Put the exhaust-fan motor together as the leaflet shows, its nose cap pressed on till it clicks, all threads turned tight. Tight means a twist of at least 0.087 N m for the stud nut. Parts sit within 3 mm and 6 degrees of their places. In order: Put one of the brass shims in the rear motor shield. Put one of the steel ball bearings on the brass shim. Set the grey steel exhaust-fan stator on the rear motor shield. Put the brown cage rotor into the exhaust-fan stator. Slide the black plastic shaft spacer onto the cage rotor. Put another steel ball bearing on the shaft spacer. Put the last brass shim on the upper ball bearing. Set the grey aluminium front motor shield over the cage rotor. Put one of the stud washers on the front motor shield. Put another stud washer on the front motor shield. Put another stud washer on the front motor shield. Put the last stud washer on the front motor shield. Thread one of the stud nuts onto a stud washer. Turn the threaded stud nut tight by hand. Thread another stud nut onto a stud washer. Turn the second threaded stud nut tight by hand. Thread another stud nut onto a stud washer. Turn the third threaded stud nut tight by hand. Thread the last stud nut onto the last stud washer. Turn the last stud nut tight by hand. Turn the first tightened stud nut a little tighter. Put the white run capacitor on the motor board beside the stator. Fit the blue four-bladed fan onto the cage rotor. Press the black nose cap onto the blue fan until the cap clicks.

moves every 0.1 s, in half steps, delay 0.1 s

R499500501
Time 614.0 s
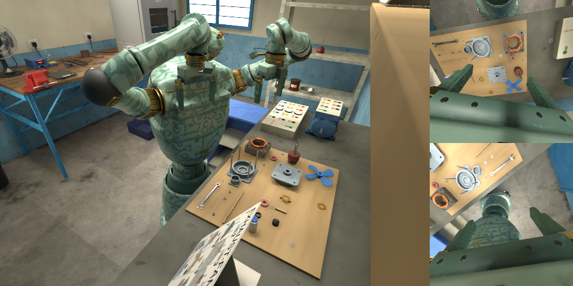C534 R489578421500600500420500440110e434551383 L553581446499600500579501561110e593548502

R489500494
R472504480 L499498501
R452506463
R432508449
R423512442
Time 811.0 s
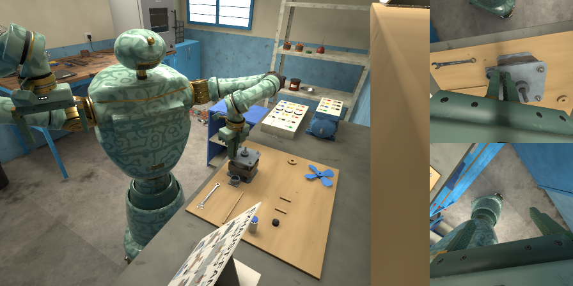C534 R402582375500600500413501450110e338560371 L522631424500600500585500552017e564578482

hold
hold
hold
L500498500500450500500
L500498500500400500500
L500500500500386500500
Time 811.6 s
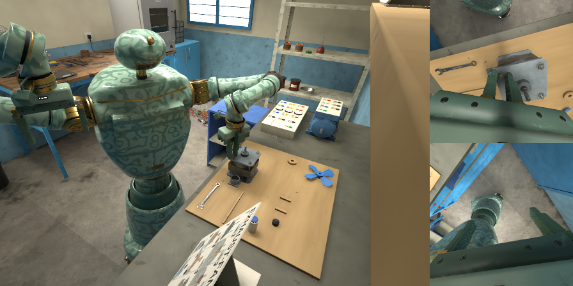C534 R402582375500600500413501450110e338560371 L522631424500600500572500570017e564579482

L499500502500384500500
L499500502500384500500
L499500502497382500500
L500500500497382500500
L500498500500384500500e501508498
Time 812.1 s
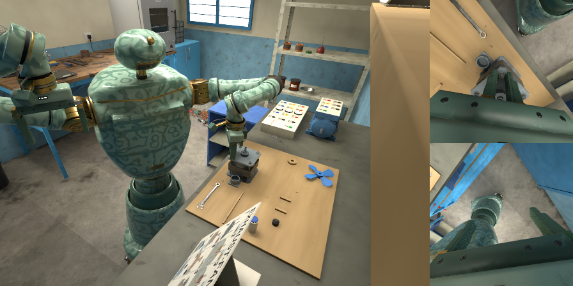C534 R402582375500600500413501450110e338560371 L522631424500600499459501591017e565583481

L500498500500384500500
L499500502500384500500
L499500502500382500500
L500500500500384500500
L500500500500384500500
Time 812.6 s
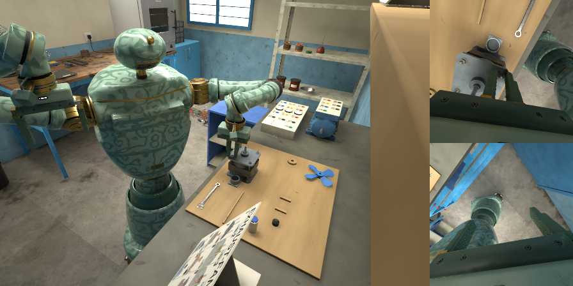C534 R403582375500600500413501450110e338560371 L522631423500600500400500503017e565586480

L499500502500384500500
L499498502498384499500
L499498502500384500500e500510497
L500500500500382500500
L500500500500384500500
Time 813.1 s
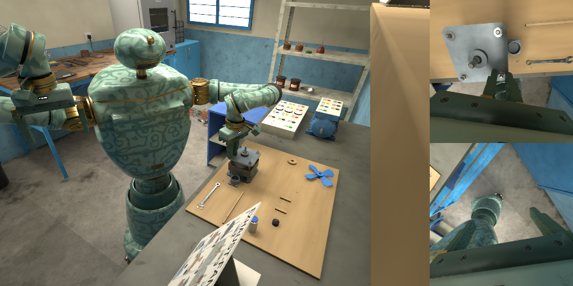C534 R402582375500600500413501450110e338560371 L522631424500600500443500418017e565590480

L499500502500384500500
L499500502500384500500
L500500500500384500500
L500500500500386500500
L499498502500394500500
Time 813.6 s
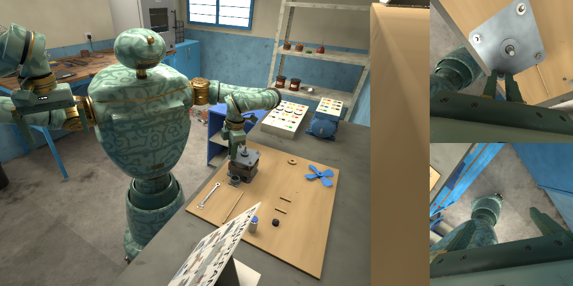C534 R402582375500600500413501450110e338560371 L522631424500600500549500413017e565596478

L499498502500412500483
L500500500500448500500
L500500500
hold
hold
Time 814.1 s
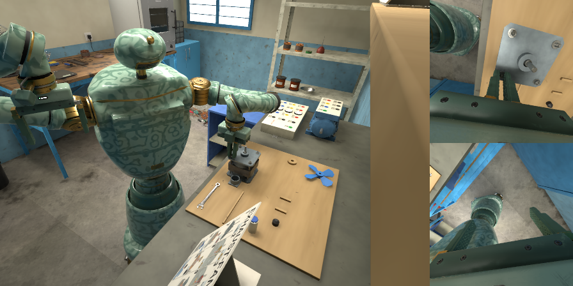C534 R402582375500600500413501450110e338560371 L522631424500600500586500450009e565598478

hold
L500500500500548500500
L500500500500596500500
L500500500500610500500
L500500500500612500500
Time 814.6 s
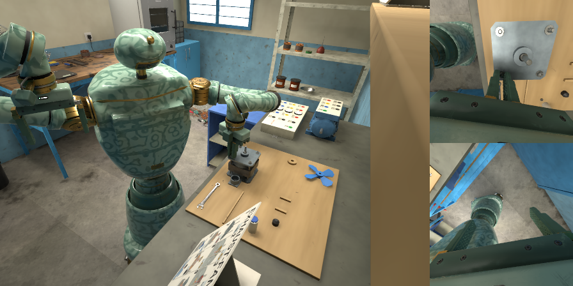C534 R402582375500600500413501450110e338560371 L522631424500600500554500416009e565595478

L500500500498614499500
L500500500498614499500
L501500498500612500500
L501500498500612500500
L501500498498614499500
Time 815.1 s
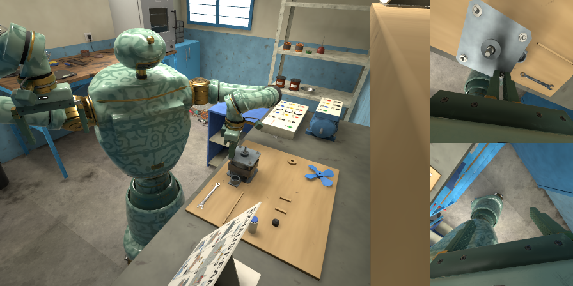C534 R402582375500600500413500450110e338560371 L522631424500600500451500413009e565590480

L501500498498612499500
L501500498500612500500
L501500498500614500500
L500500497498614499500
L500500497497610500500
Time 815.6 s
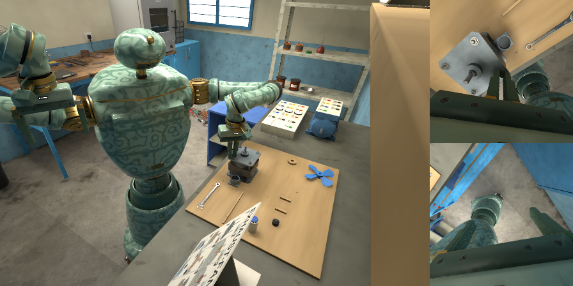C534 R402582375500600500413501450110e338560371 L522631424500600500400500503009e565586481

L500500497499596502500
L500500497500580500500
L498500499500562500500
L498500499500548500500
L498500499500544500500
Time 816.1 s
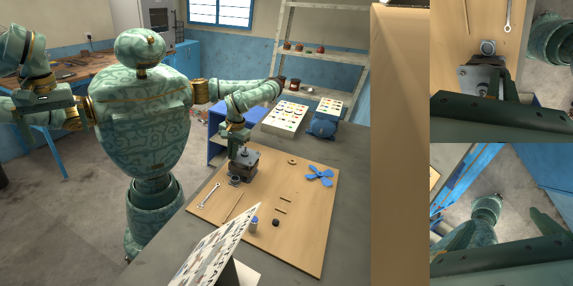C534 R403582375500600500413500450110e338560371 L522631424500600500431500572009e565583481

L498500499500544500500
L498500499500544500500
L498500499500544500500
L498500499499544502500
L498500499499544502500
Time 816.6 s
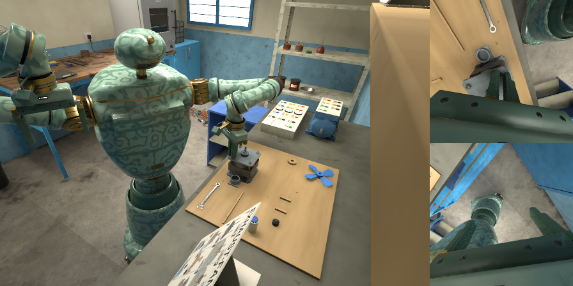C534 R402582375500600500413500450110e338560371 L522631424500600500466500594009e565582481

L498500499500544500500
L498500499498544499500
L498500499498544499500
L500500500500544500500
L500500500500546500500
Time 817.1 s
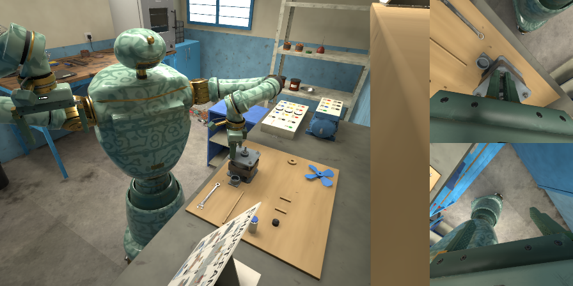C534 R402582375500600500413500450110e338560371 L522631424500600500508500600009e564581482

L500500500500542500500
L500500500500532500500
L500500500500520500500
L500500500500516500500
L500500500500516500500
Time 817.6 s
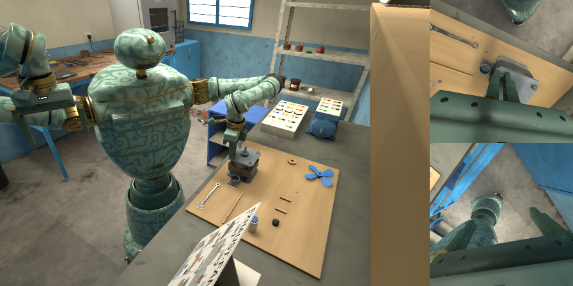C534 R402582375500600500413501450110e338560371 L522631424500600500537500593009e564580482

L500500500500516500500
L500500500500514500500
L500500500500514500500
L500500500500516500500
L500500500500516500500
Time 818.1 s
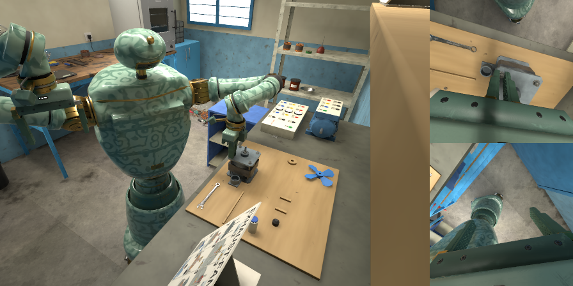C534 R402582375500600500413501450110e338560371 L522631424500600500550500587009e564580482

L500500500500500500500
hold
hold
hold
hold
L500500500500500500510
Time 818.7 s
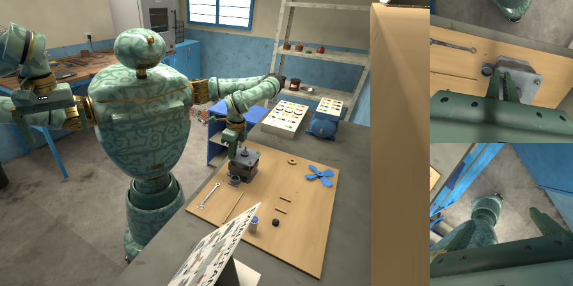C534 R402582375500600500413501450110e338560371 L522631424500600500551500586009e564580482

L500500500500500500508
hold
hold
L499498502
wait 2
L500494500
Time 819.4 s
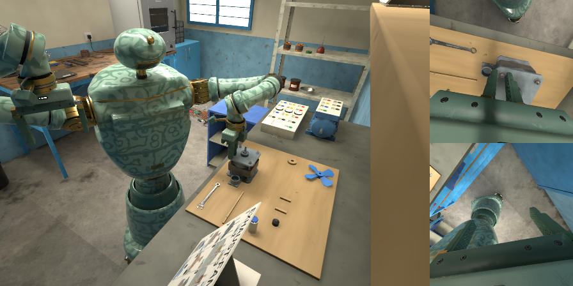C534 R402582375500600500413501450110e338560371 L522631424500600500551500586017e564580482

L500464500500498500500
L502440494500490500500
L505460471500458500500
L509498449500426500503
L512522436500410500500
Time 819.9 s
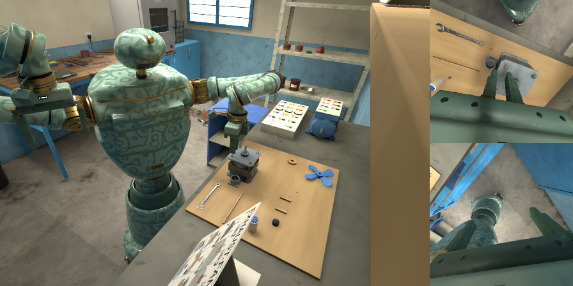C534 R402582375500600500413500450110e338560371 L523624418500600500523500597020e563577477

L512528436498408499500
L512530439498408499500
L512530436498406499500
L512530436498408499500
L512530436498406499500
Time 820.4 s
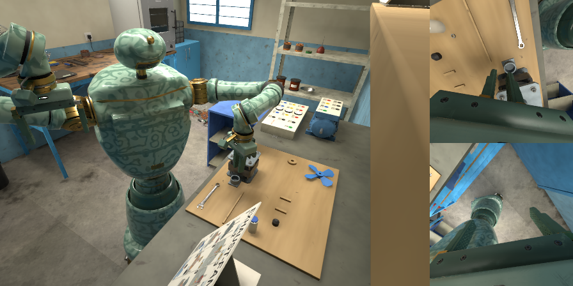C534 R402582375500600500413500450110e338560371 L527632400500600501439499579020e561583462

L514530437498406499500
L512532436498406499500
L512532436497408498500
L514530437497408498500
L514530437498408499500
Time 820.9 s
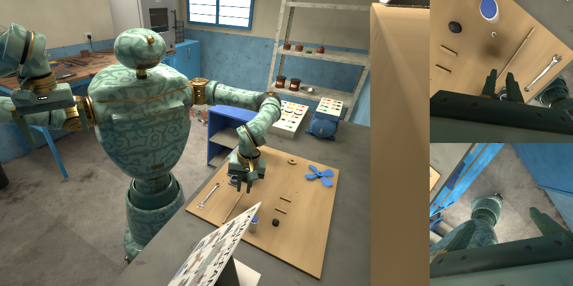C534 R402582374500600500413500450110e338560371 L530640382500600501400500503020e555590449

L512530436498408499500
L511532443497420498500
L510534455497434498500
L506522476498462499500
L501506493498488499500
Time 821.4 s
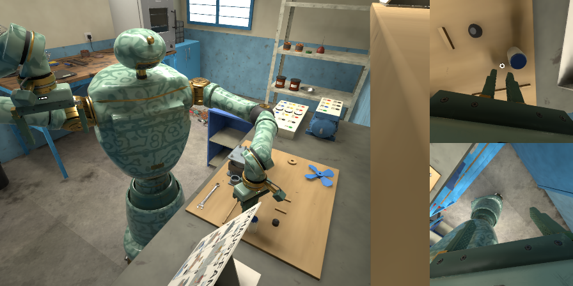C534 R403582374500600500413500450110e338560371 L533648369500600501419500441020e548597439

hold
hold
L503514500500498500500
L506526499500494500500
L504524501
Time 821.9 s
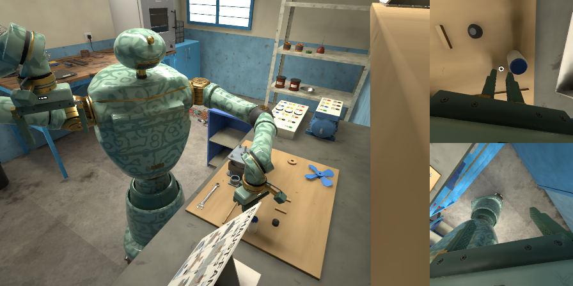C534 R402582374500600500413501450110e338560371 L534651368500600500421500439020e548599439

L502516501
L499512502
L497508500
L499504502
hold
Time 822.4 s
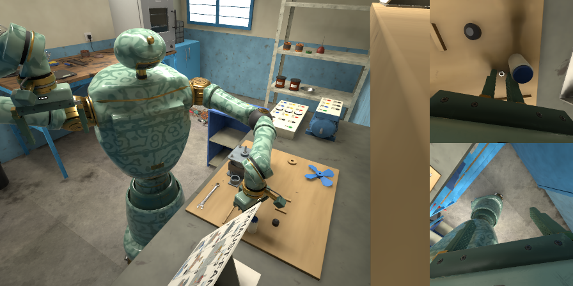C534 R402582374500600500413501450110e338560371 L534654368500600500421500438020e548601439

L500500500
L500500500499500502487
hold
hold
hold
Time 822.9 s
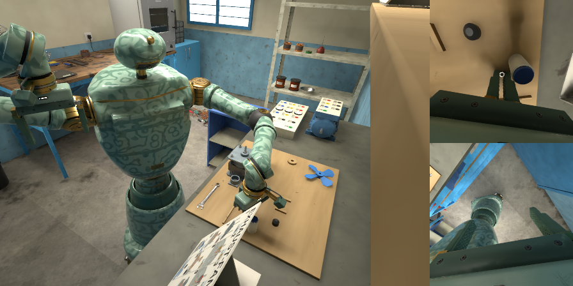C534 R402582374500600500413501450110e338560371 L534654368500600500421499438010e548601439

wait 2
L503470515500482500500
L507444533500462500500
L511440554500440500500
L516448571500420500500
L520452579500410500500e536500564
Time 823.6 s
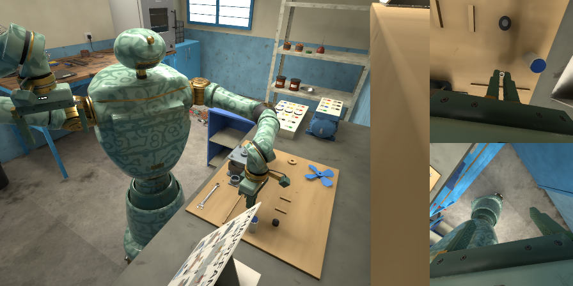C534 R402582374501600500413501450110e338560371 L536643379500600499455499411010e555597449

L517454579502408501500e532502563
L517452579502408501500e528498562
L519452580502408501500e525486565
L519452580502408501500e522478566
L519452580502408501500e520472569
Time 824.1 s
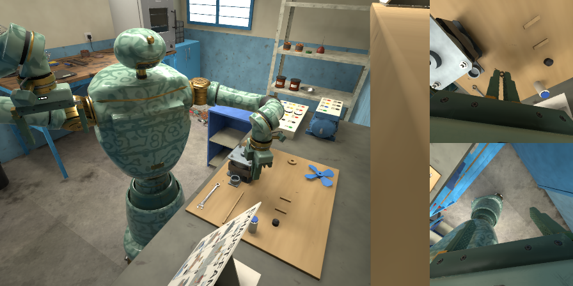C534 R402582375500600500413501450110e338560371 L541630401500600499538499408010e563595467

L517462579502408501500e516480571
L517470579502408501500e512486573
L517480579502410501500e508492575
L518488578502412501500
L517498569502420501500
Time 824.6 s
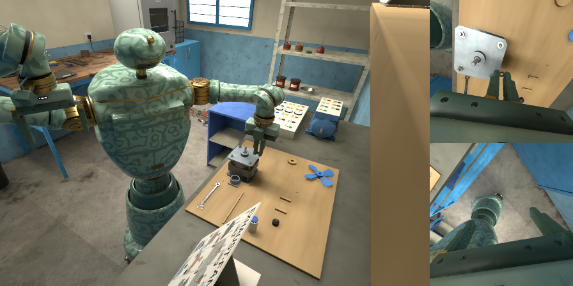C534 R402582375501600500413501450110e338560371 L546623422500600499595500469010e565592487

L511508557502436501500
L505508532502462501500
L501502511
hold
hold
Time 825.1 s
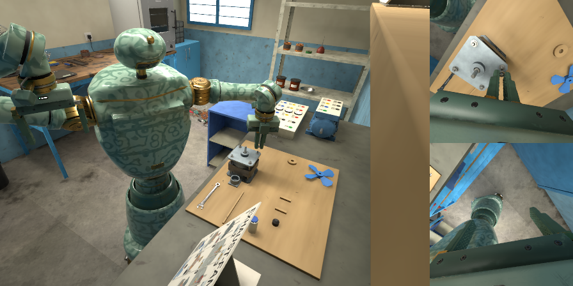C534 R402582374500600500413501450110e338560371 L548624430500600500600500500010e565594495

hold
L500504500
L500508500
L499510502
L500510503
L500510503
